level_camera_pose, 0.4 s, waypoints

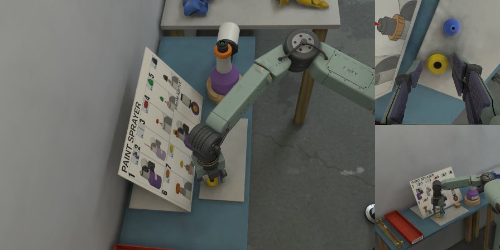R -62 1107 474, 0 100 0, 95 0 32, 50. Base. Camera 1143, -11 85 52, 99 12 0
R484777369500600500595500532050 B500500500

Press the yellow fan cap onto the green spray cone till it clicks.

R485779369
